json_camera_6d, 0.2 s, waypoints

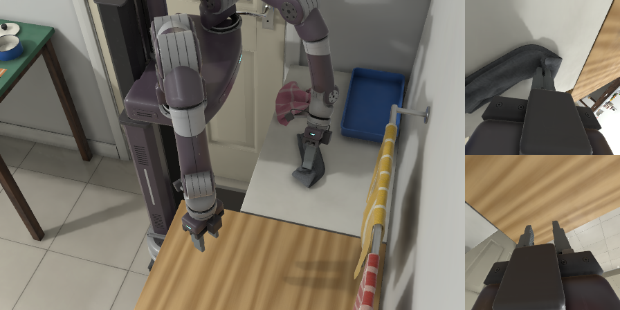R -65 207 1310, 4 67 74, -64 59 -49, 40. L 230 26 1607, -17 92 35, -38 27 -88, 4. Base. Camera 2070, -4 -66 -75
{"right": {"position": [-0.065, 0.207, 1.310], "rotation": [0.769, 0.455, -0.449, -0.638, 0.591, -0.494], "gripper": 0.040}, "left": {"position": [0.230, 0.026, 1.607], "rotation": [0.909, 0.281, -0.309, -0.383, 0.269, -0.884], "gripper": 0.004}, "base": [0.000, 0.000, 0.000]}

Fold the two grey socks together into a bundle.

{"right": {"position": [-0.065, 0.207, 1.310], "rotation": [0.769, 0.455, -0.449, -0.638, 0.590, -0.494], "gripper": 0.040}, "left": {"position": [0.233, 0.019, 1.611], "rotation": [0.909, 0.282, -0.307, -0.382, 0.269, -0.884], "gripper": 0.019}, "base": [0.000, 0.000, 0.000]}
